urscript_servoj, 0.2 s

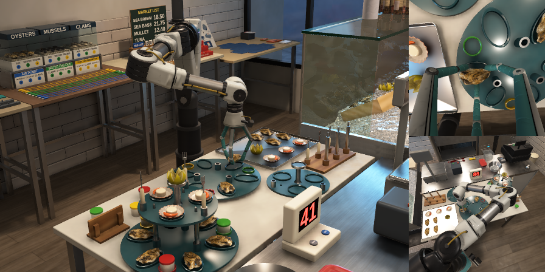R joints 96 97 -115 116 -100 73 -7, 307 -447 49, 0 0 -100, -89 -45 0, 48, tips 0 -30 200, 24 15 199, -29 16 200. Torso joints 480. Base. Camera 602 -2171 820, -22 91 -36, 97 22 -2
servoj([1.6776, 1.7016, -2.0146, 2.0211, -1.7424, 1.2767, -0.1216])
rq_move(184)
set_thumb([0.000, -0.030, 0.200])
set_index([0.024, 0.015, 0.199])
set_middle([-0.029, 0.016, 0.200])
set_torso([0.480])
set_base([0.000, 0.000, 0.0000])

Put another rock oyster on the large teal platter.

servoj([1.6703, 1.7001, -2.0196, 2.0189, -1.7522, 1.2631, -0.1363])
rq_move(206)
set_thumb([0.000, -0.028, 0.199])
set_index([0.023, 0.015, 0.198])
set_middle([-0.025, 0.012, 0.199])
set_base([0.000, 0.000, -0.0001])
